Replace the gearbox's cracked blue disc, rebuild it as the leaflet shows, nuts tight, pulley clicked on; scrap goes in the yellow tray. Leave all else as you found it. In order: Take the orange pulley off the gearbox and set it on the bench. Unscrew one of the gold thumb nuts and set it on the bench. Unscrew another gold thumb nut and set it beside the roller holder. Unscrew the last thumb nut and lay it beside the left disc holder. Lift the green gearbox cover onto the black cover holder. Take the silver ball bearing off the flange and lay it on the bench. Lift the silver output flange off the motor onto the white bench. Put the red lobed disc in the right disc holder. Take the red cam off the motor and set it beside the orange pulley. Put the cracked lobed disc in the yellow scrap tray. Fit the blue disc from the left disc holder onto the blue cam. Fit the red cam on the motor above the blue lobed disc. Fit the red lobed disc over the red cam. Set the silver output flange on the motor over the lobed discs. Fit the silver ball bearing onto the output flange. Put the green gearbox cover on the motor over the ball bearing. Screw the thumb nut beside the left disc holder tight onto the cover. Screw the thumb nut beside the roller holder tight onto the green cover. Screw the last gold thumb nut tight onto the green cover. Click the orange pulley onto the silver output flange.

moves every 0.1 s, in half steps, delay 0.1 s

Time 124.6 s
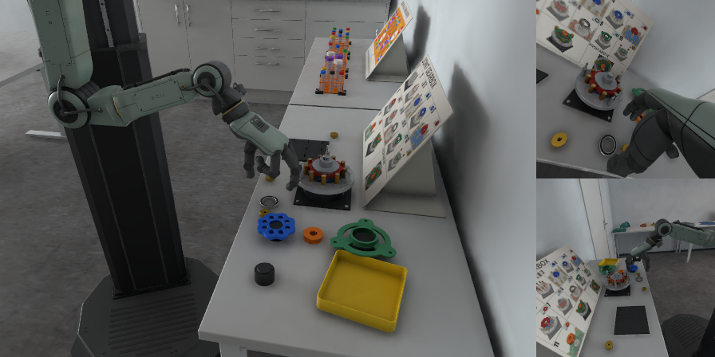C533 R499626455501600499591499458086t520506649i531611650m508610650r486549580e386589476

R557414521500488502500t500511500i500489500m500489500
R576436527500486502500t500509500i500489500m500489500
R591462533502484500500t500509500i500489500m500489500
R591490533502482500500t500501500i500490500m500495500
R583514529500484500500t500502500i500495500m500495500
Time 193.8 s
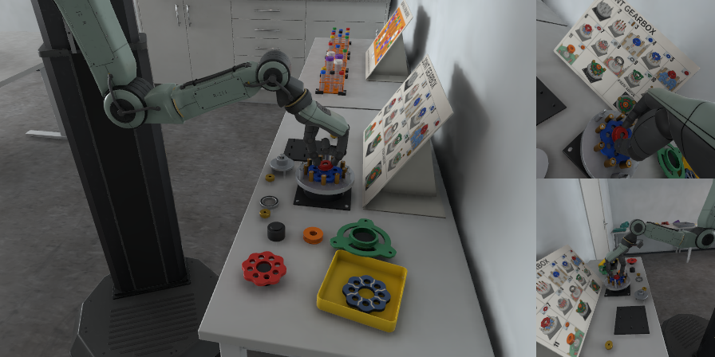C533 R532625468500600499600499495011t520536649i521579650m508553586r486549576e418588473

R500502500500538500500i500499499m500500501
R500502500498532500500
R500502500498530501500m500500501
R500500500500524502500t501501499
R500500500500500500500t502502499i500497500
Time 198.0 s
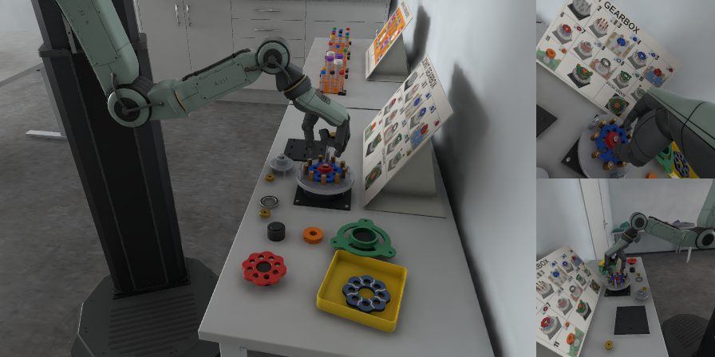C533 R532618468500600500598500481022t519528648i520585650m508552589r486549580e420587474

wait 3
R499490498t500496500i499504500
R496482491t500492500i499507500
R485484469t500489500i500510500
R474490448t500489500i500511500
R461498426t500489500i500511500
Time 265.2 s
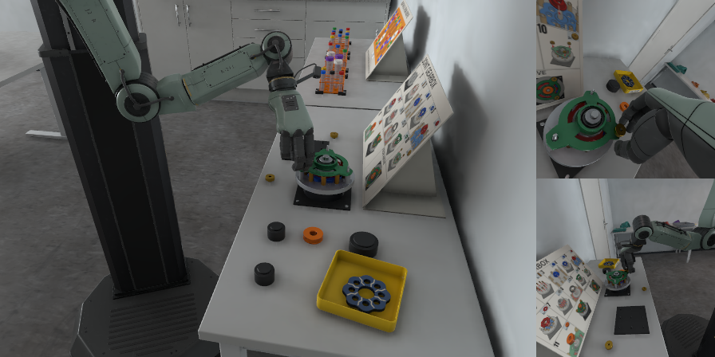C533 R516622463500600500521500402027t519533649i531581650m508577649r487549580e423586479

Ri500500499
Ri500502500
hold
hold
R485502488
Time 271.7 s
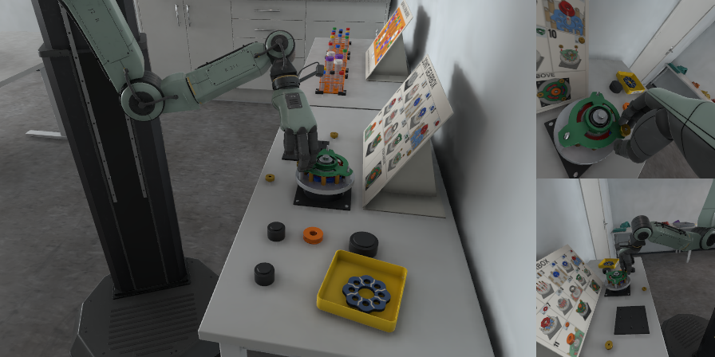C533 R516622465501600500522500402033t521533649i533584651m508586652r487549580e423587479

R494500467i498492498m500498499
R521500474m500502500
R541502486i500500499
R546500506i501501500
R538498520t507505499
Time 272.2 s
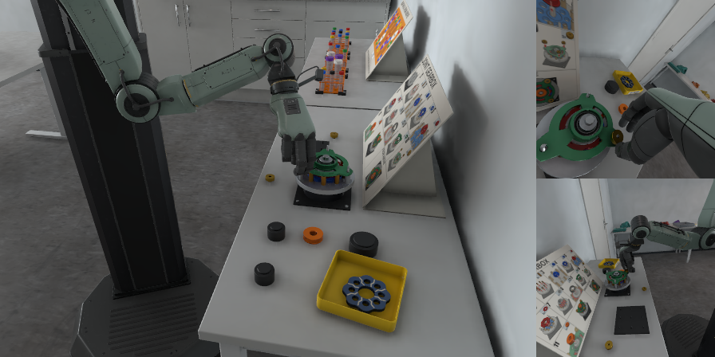C533 R517622459499600500521500402032t514528649i530578649m508579649r487549580e424586478

R506498518t508509499
R474500512
R472500505t500501500
hold
Rt499499500
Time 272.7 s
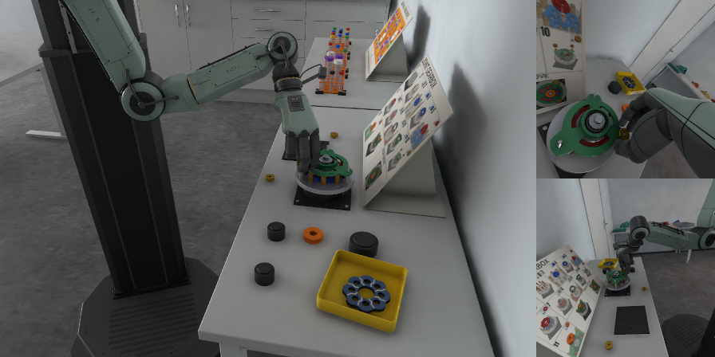C533 R517622462500600500521500402026t521534648i531579650m508580649r487549580e424586479

Rt499499500
hold
hold
R498498500500474500500t500498500i500501500m500501500
R500500500500448500500
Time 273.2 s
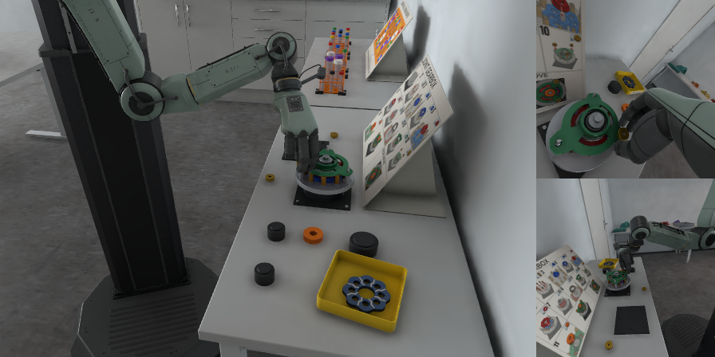C533 R517622462500600500521500402028t520533648i531579650m508580649r487549580e424586479

R498502500500440500500
R498500500500440498500
R498500500500438498500
R499500498500438500500
R499500498500440498500
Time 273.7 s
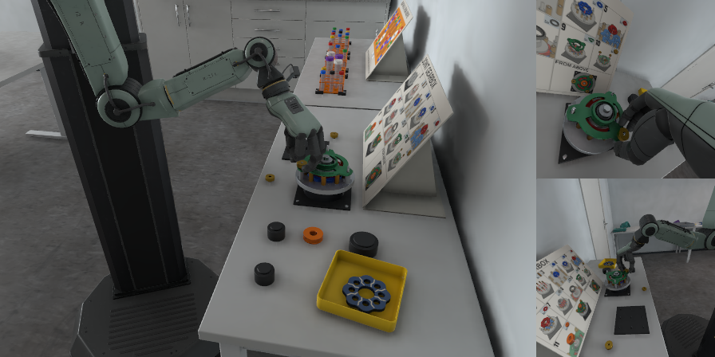C533 R517622463499600500569500427030t520531648i531580650m508581649r487549580e411589476

R498500500500440498500
R498500500500438500500
R499500498502438500500
R500500498502440499500
R500500498500444498500
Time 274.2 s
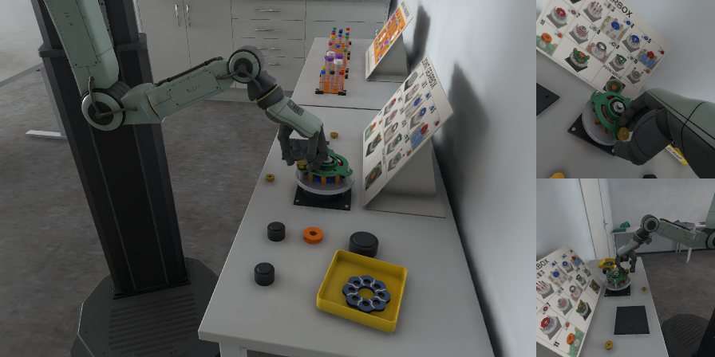C533 R517622462499600499598501478030t520531648i531580650m508581649r487549580e405590474

R500500498500466498500
hold
hold
hold
Rt500503500i500497500m500497500
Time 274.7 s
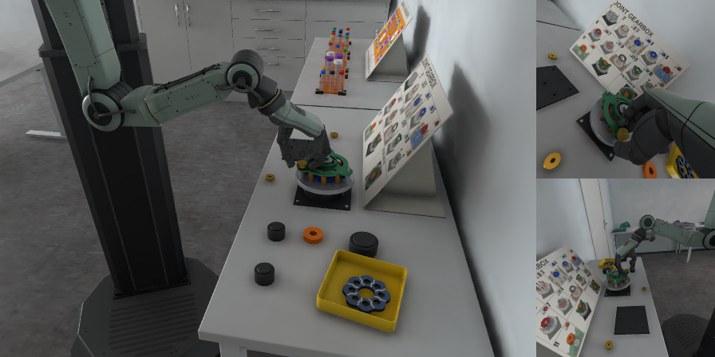C533 R517622462501600500600499505030t520531648i531580650m508581649r487549580e406589473

Rt500504500i500496500m500496500
R498500500500502502500t500504500i500496500m500496500
Rt500504500i500496500m500496500
R500500502500502500500t500503500i500496500m500496500
R500500500500506500500t500503500i499500500m500501500
R500500500500526500500t500499500i499500500m500499500
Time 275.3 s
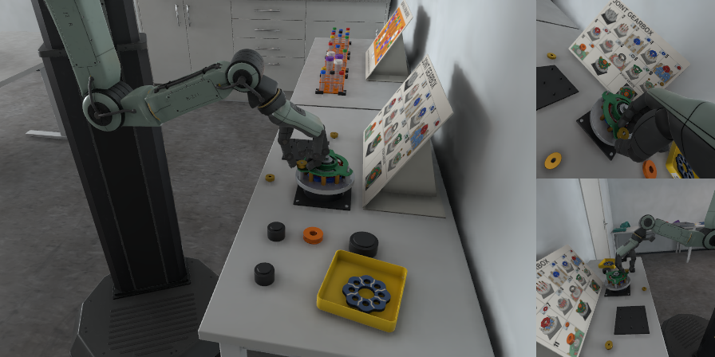C533 R517622462500600500600500503020t520536648i531575650m508576650r487549580e406589473

R500500502500548500500t501511497i499495498m500494498r500500498
R500500502500558500500t502521493i499489497m500489496r500500496
R500500500500560500500t503530489i498484495m499485493
R500500500498562500500r500500496
R500498500498564500500t506526491i497487496r500500497
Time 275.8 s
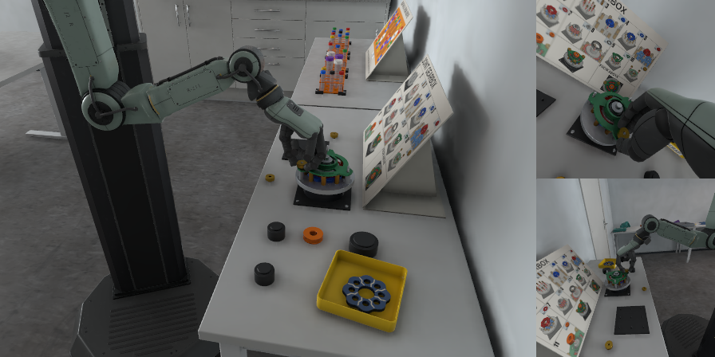C533 R517622462500600500592500462016t518539648i531573649m508575650r487549576e405590474

R500498498500564500500t507519494i498492497m500488495r500500497
R500498498500564500500t509519494r500501497
R499498498500564502500t510522493i497490497m500487495r500501497
R499498498500564502500t511525491i497489496m499485494r500501497
R498498500500566500500t512529489i497487495m499484493r500501497
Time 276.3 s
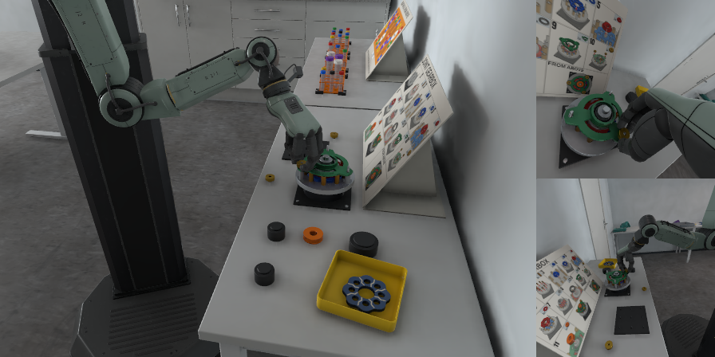C533 R517622463500600500554500416015t515539648i532572649m509575650r487549572e415588477

R500498500500562500500i497486495r500501497
R504498501500540502500t513528489i496484494m499489495r500501498
Rt514528489r500501498
hold
Rt516529489i497483494m500491496
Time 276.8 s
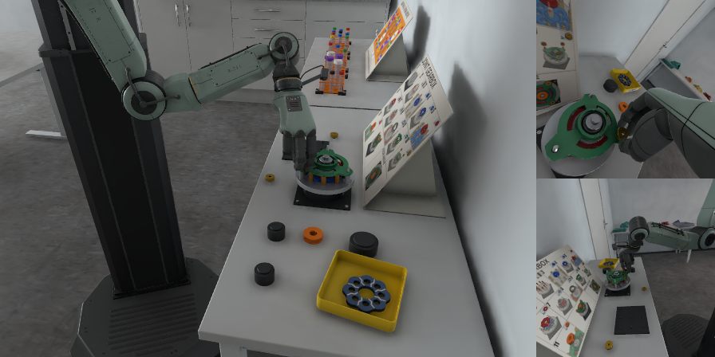C533 R517622462500600499514499401013t513540647i531574650m507570648r487551568e426586479

Rt513523492i497486495m500493497
Rt505509498i499495499m500497499
Rt500499500i499500500m499500500
Ri499501500m500501500
Rt501499500
R501500502i500501500m500501500
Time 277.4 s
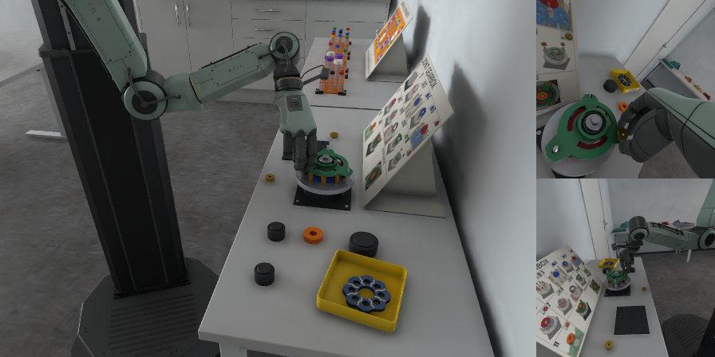C533 R517622462500600499514499401017t512538648i531575650m507572649r487551567e426586479

Rt501498500i500503500m500502500
R501490502t503494500i500507500m500507500r500499503
R501480502502498500500t505490500i500509499m501512500r500497507
R504470507502490500500t505493501i500506500m501511501r500497508
R508466517500478500500i500502500m501505501r500498508
R517474546500462500500t502499501r500500506
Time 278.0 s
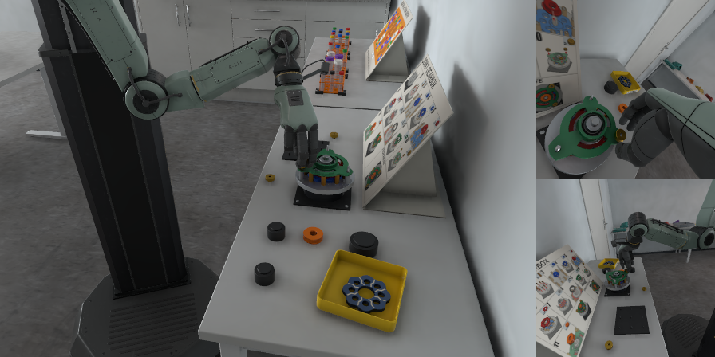C533 R518618463500600500517500401036t517529648i531584650m508584649r487549573e427585480

R528488577500448500500
R536500594500444500500t501500500m500499500
R538506601500444500500r500500501
R540512603500446498500
R539516605502446499500
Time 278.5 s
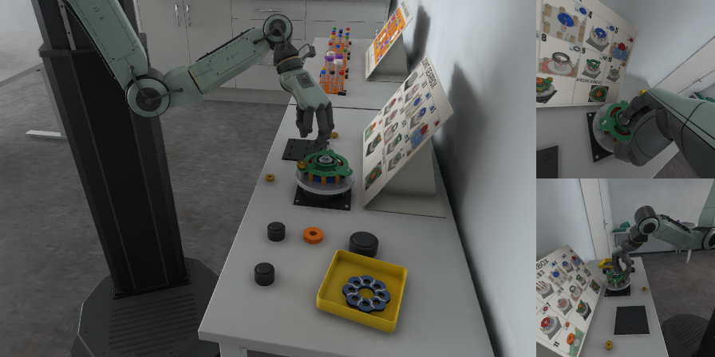C533 R526615484499600499559500420037t519528649i531584650m508584650r487548579e426585483

R539516605502448499500
R540520603502450499500
R540524601502450499500
R538526601502448499500
R538528601502448499500
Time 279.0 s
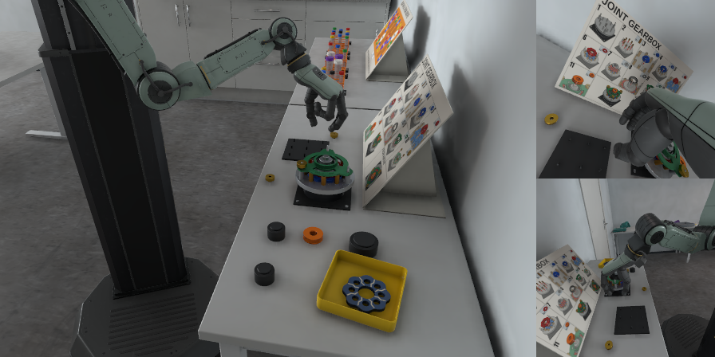C533 R537620512499600499591500458037t519528649i531584650m508584650r487548579e431583489

R537532598504448499500
R535536591504450499500
R531540580502454499500
R524540560502460499500
R515538539502466499500
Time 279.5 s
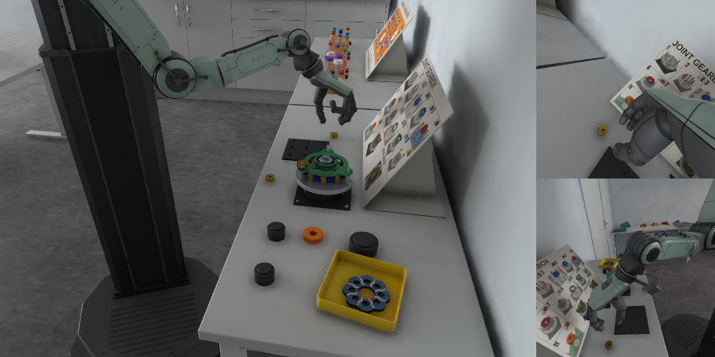C533 R547630538499600499600501505037t519528649i531584650m508584650r487548579e440578495

R509530521502476499500
R504522509502486499500
R500510502502494499500
hold
R500500498
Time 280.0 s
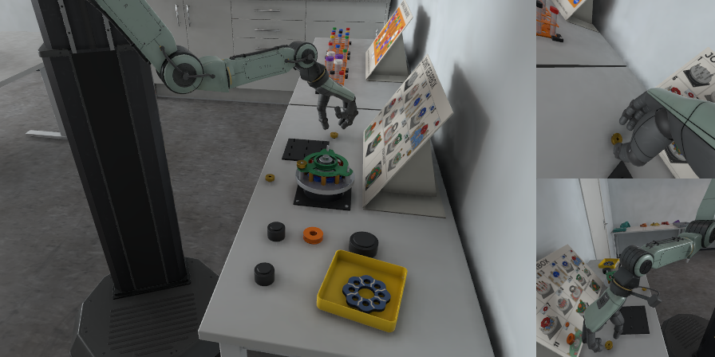C533 R549637544500600499597500525037t519528649i531584650m508584650r487548579e443576496

hold
hold
hold
hold
R499512498
R499522498
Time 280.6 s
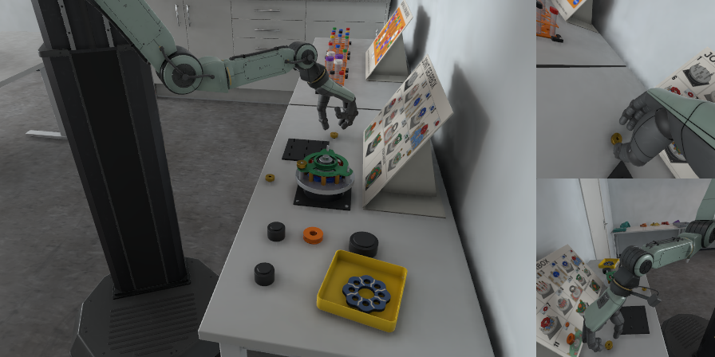C533 R549637544500600500597500525037t519528649i531584650m508584650r487548579e443577496

R500528498
R500526498
R500520498
R500514500
hold
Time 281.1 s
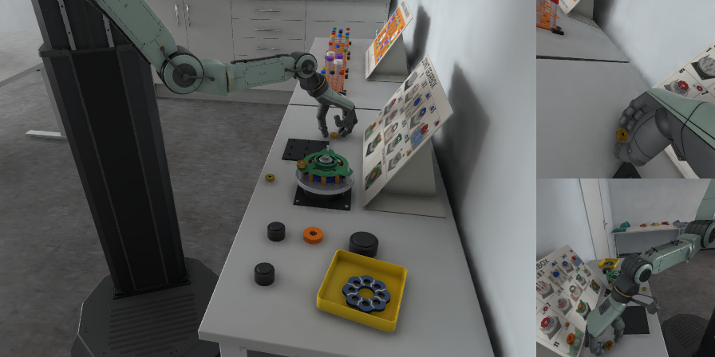C533 R550644544500600500597500525037t519528649i531584650m508584650r487548579e444576496

hold
R500500500
hold
Rt500501500i500498500m500498500
Rt500505500i500495500m500495500
hold
Rt500504500i500495500m500495500
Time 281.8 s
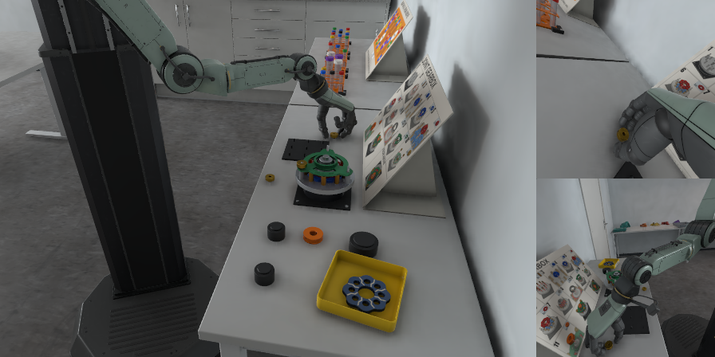C533 R550644544500600500597500525031t519531649i531581650m508581650r487548579e444576496

Rt500504500i500495500m500495500
Rt500504500i500495500m500495500
Rt500504500i500495500m500495500
Rt500504500i500495500m500498500
Rt500499500i499497500m500500499
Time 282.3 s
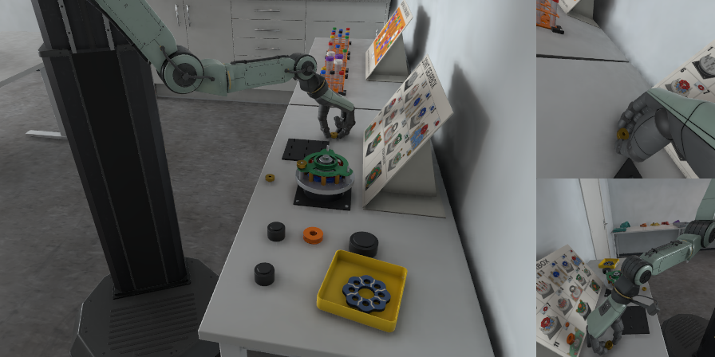C533 R550644544500600500597500525020t519535649i531574650m508574650r487548579e444576496

Rt501506499i499498499m500497499r500500499
Rt501512497i499496498m500494498r500500497
Rr500500496
Rt501512497i499494499m499494498
Rr500500497
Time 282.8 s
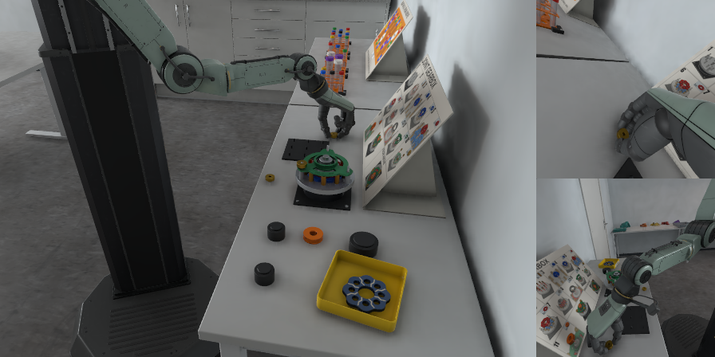C533 R549644544500600500597500525018t519537649i531573650m508574650r487548576e444576496

R500494500r500500497
R498486500500498500500m500494498r500500497
R499474498t501512497r500501497
R498462491500496500500r500501497
R494446467500490500500
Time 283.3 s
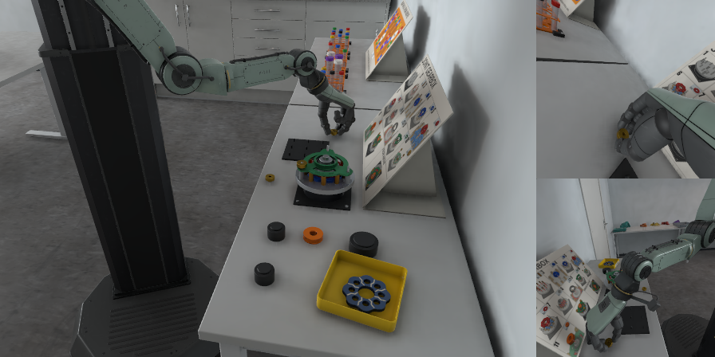C533 R549640543500600500597500526018t519537649i531573650m508573650r487549572e443577496

R486438441500486502500i499494498r500501497
R481440419500484502500t501514496m500493497
R479446404500482500500t501516495i499493497m500492497r500501498
R477454397500482502500r500502499
R477460395500482502500
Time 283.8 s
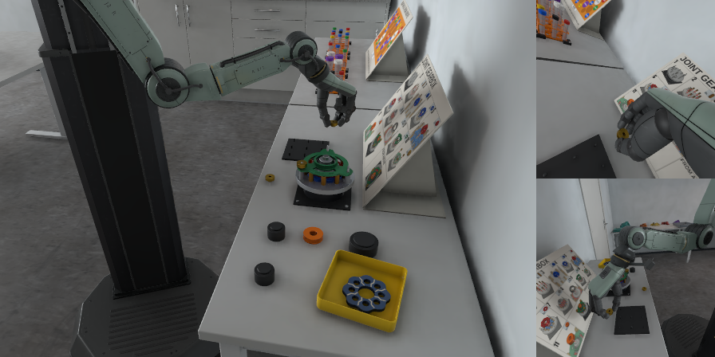C533 R545624524501600500592499540017t520537649i531573650m508573650r487550568e437581486

R476466393500480502500
R476470391500480502500
R477478395500482502500
R479484404500484502500
R481492421500484502500
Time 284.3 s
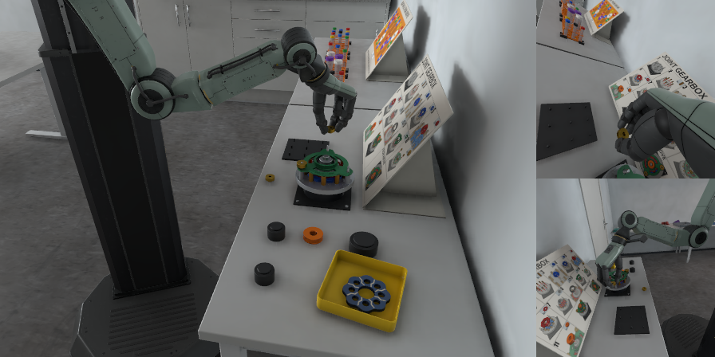C533 R538616495501600500583499555017t519537648i531573650m508574650r487552568e433584475

R487498439500486502500
R493506461500490502500
R497510481498494501500
R498508493
R499502498500500502500
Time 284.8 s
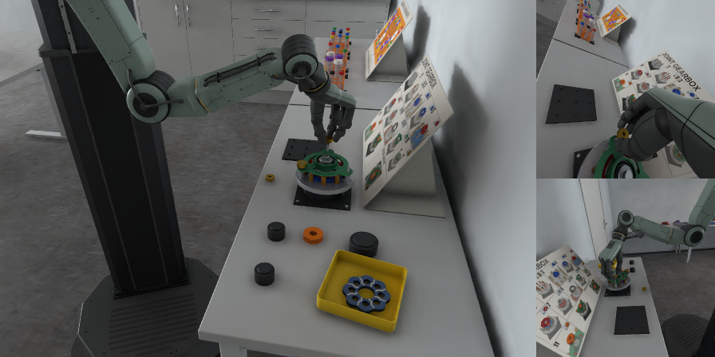C533 R535617483501600500577500563017t519537648i531573650m508574650r487552568e433583470

R500500500
hold
hold
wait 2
R500504500
R500510500
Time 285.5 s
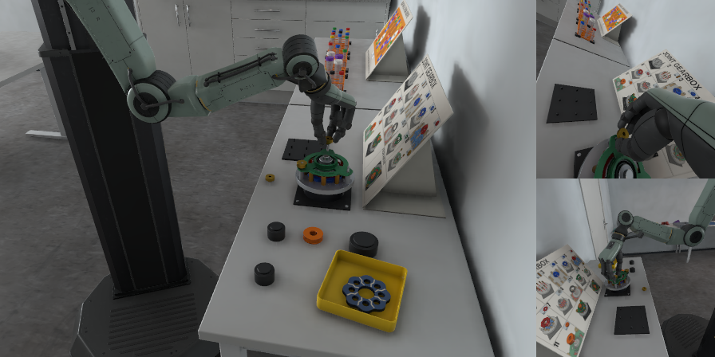C533 R535617483500600500578500563017t519537648i531573650m508574650r487552568e433583470

R498512500
R500510500500498498500
hold
hold
hold
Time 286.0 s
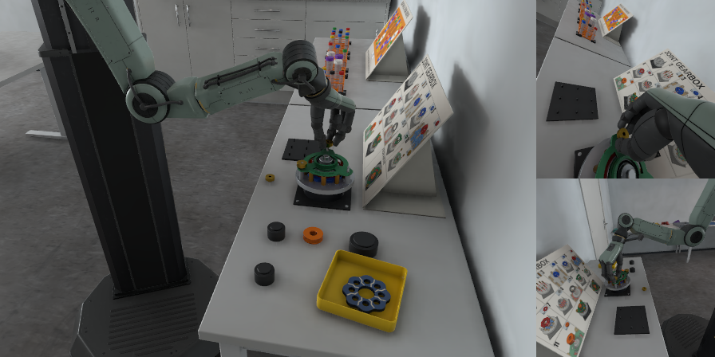C533 R535619483501600500577499564017t519537648i531573650m508574650r487552568e432584470

R498504500t501518495i498492498m499490496
R498510500i498491497
R500512500
R500508500500506500500
R500502500500530500500t501518494
R498502500500556502500
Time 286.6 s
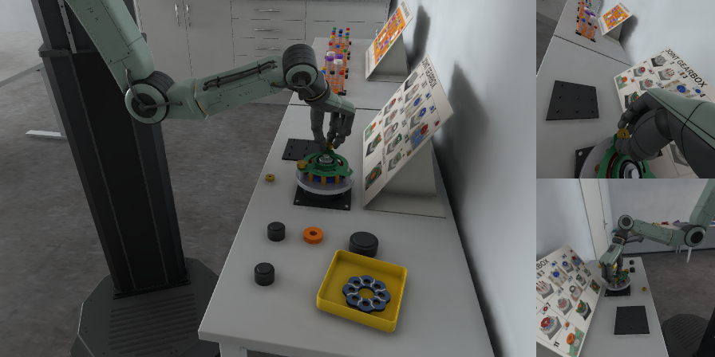C533 R535621483501600500578499562017t519537649i531572650m508573650r487552568e431584470

R498500500500566502500
R498500500500564500500
R498500500500546498500
R498500500498520500500
R498500500498506500500
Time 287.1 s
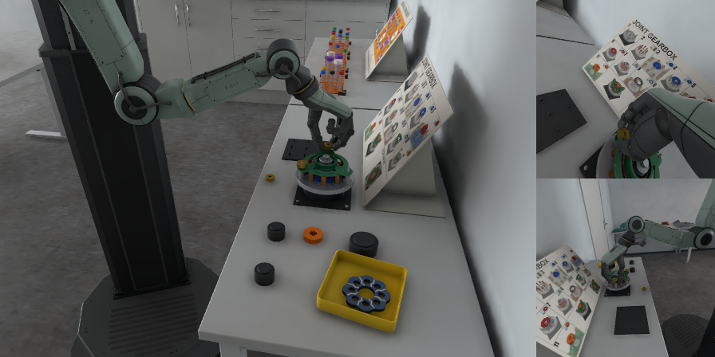C533 R535621483500600501599500515017t518538648i531572650m508574650r487552568e423587474

hold
Rt502517495
Rt501508498i499496499m500495498
R498500500500498502500t500499500i500501500m500499500
Rm500501500
Rt500499500
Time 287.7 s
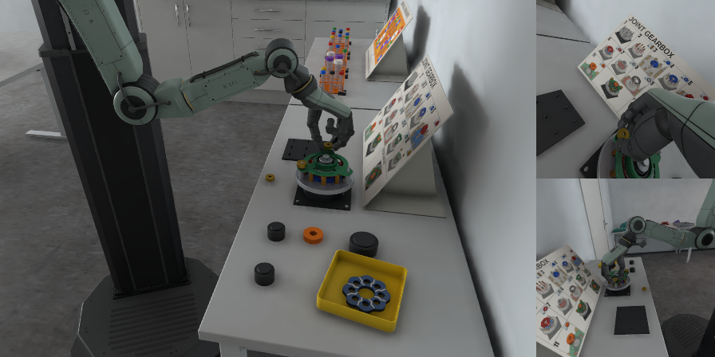C533 R535621483500600500599500513018t519537648i531573650m508574650r487552568e423587475

Ri500501500m500501500
Rt500499500m500501500
R507502489500502500500t500496500i500504500m500504500
R518502471
R520502485
R518502517t501500500i500502500r500498504
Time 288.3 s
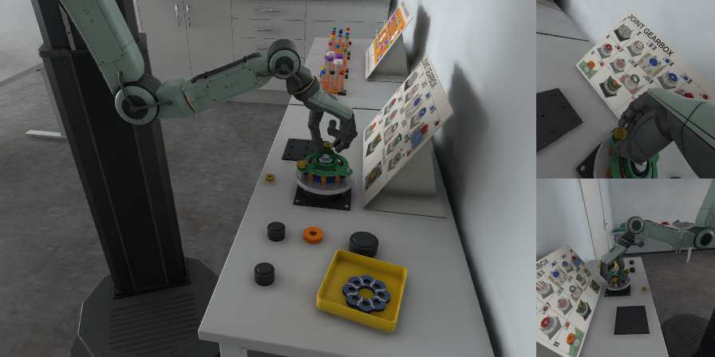C533 R537622480500600499599500513027t518533649i531578650m508579650r487552568e425586474

R504500540r500499506
R486498546r500499506
R474500537t507508500r500499504
R468500512t505508499
R470500486t501502500r500498503
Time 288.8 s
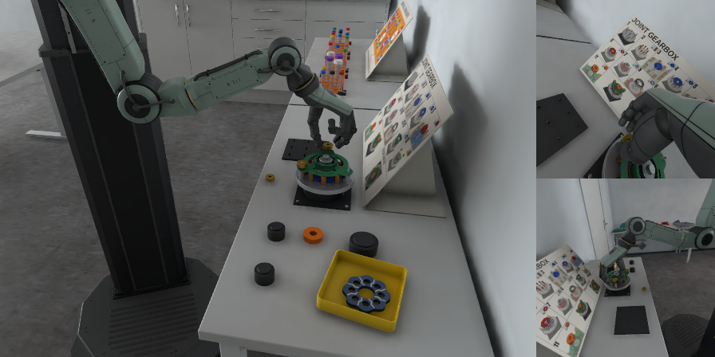C533 R536622488500600499599500513029t519532649i531580650m508580651r487550574e424586476

R478500465t500499500m500500499r500499503
R493502455t499498500m500495498
R507504454m499489497
R521502466m500489497
R529502485i498492499m500496499
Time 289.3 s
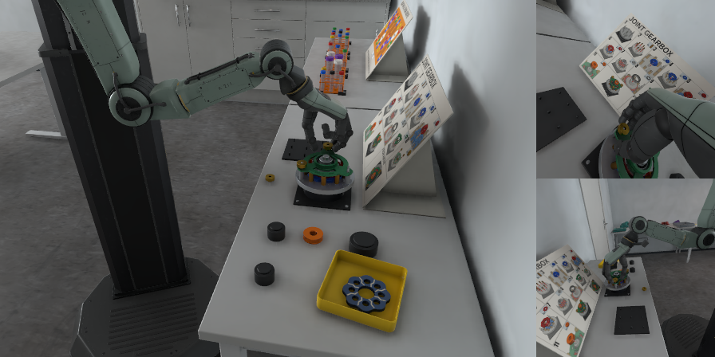C533 R533621481501600500599499513032t520533649i533586651m508581650r487549578e421587474

R531500510i498493498m500501500
R523500533500500500500i499498499r500500501
R506498543i500501500
R487500544t504504500r500500501
R475500535t507509500
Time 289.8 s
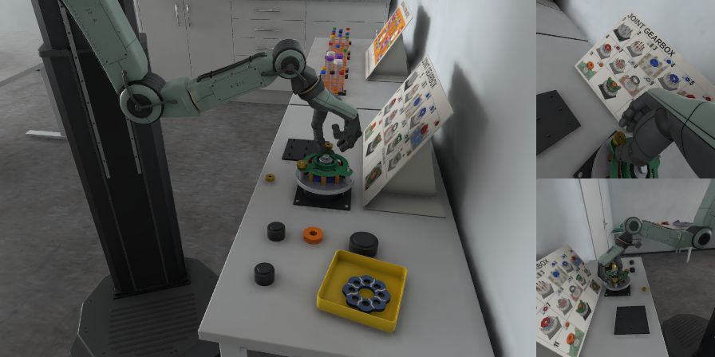C533 R539622483499600500599501513034t514526649i530578649m508579649r487549578e426586475

R467500514t504508499
R470500486t501502499r500500501
R478500464t499499500
R493502455
R508504452m499490498
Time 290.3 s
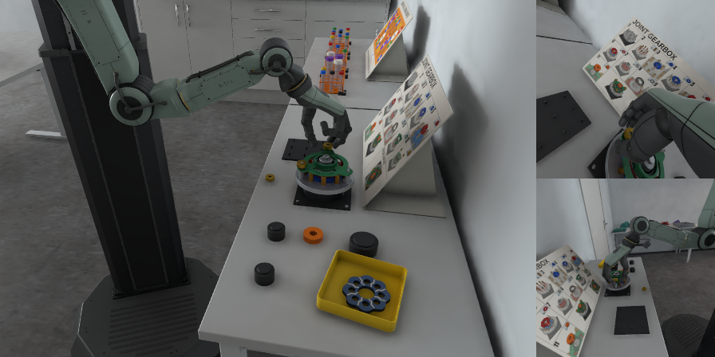C533 R532621485501600500599499513031t520534648i531579650m509588652r487549579e420587475

R520504464m499489497
R529504485i498493499m500496499
R531500510i499494499m500501500
R521498532i500498500
R506498543i500501500
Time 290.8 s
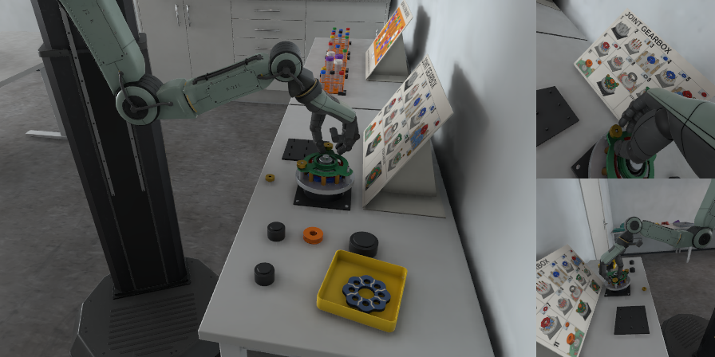C533 R538622479500600500599500513027t520533649i531579650m508578649r487549580e426586474

R488500547i500501500
R475500535t507508499
R468500512t505508499
R470500486t501502499
R478500465t499500500
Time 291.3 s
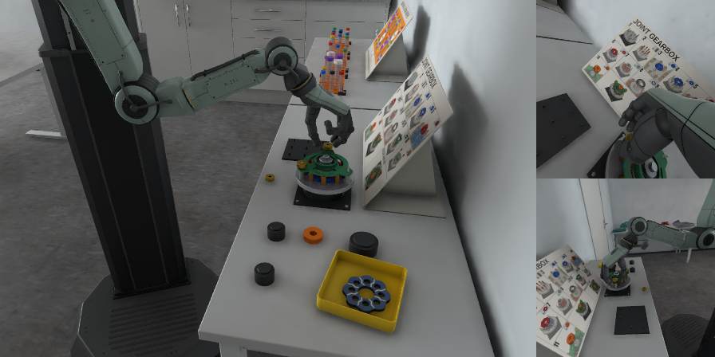C533 R534622488500600500599500513027t520533649i531579650m508580649r487549580e422587476

R493502455
R508504452m499490498
R520504464t500499500m500489497
R529504483i498493499m500496499
R529502509i499494499m500501500
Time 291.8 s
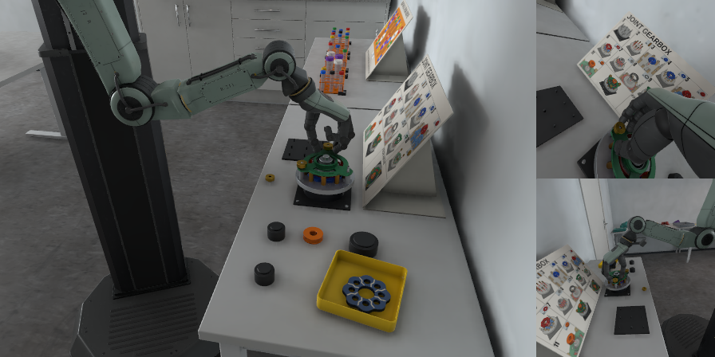C533 R535622479500600500599500513029t519533648i531584651m508579650r487549580e422587474

R521500532i500499500
R506498543
R488498547
R477500535t507508500i500501500
R468500512t504508499
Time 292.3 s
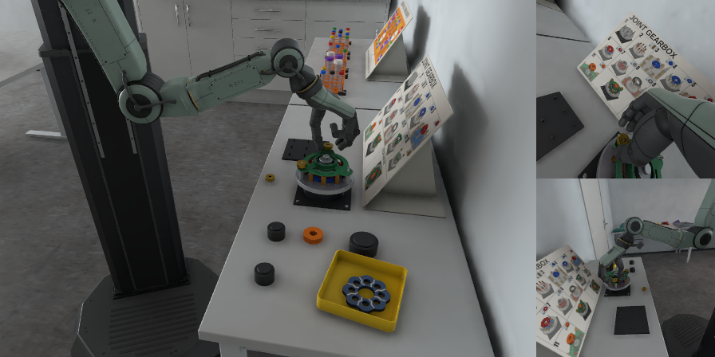C533 R537622486500600500599500513033t517528649i531579650m508580649r487549580e425586475

R469500486t501502500
R478500465t499499500
R493502455m500495499
R508504452m499489498
R521504464m499489497
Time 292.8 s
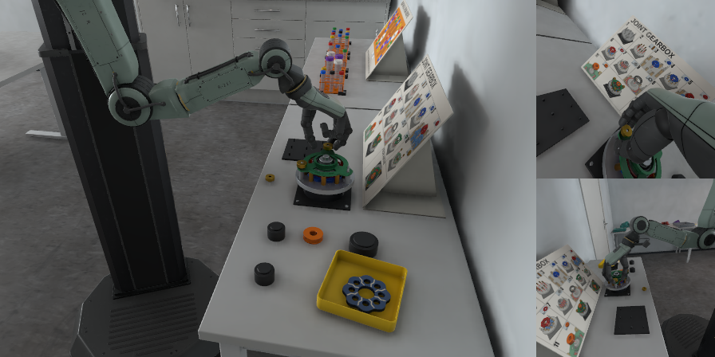C533 R532621483501600500599499513033t520533649i532583650m509587652r487549580e420587475

R529504485i498493499m500496499
R529500509i499494499m500501500
R521500532i500498500
R506498543i500501500
R488500547t504504500i500501500
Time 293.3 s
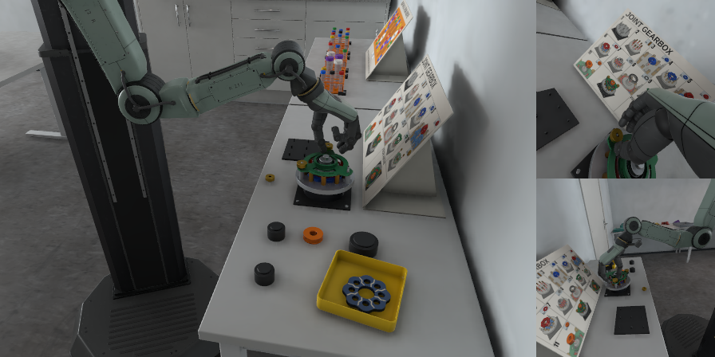C533 R539622481500600500599500513030t516529649i530578650m508579649r487549580e426586474

R475500535t507508499m500501500
R468500512t505508499
R470500486t501502500
R478500465t499499500
R493502455m500495499
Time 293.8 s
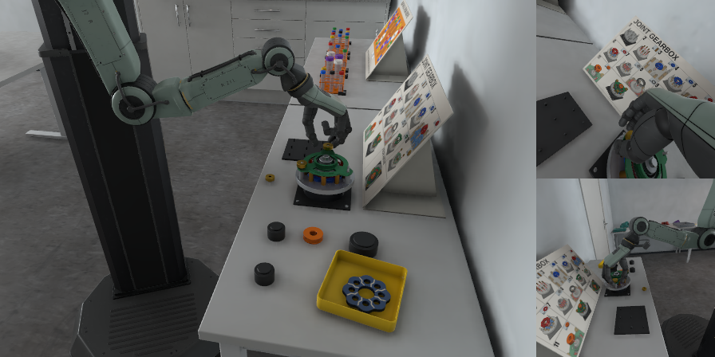C533 R533622487501600500599500513028t521534648i530579650m508584651r487549580e420587475

R508504452m499489498
R520504464m499489497
R529504485i498493499m500497499
R529500509i499494499m500501500
R521500532i500499500
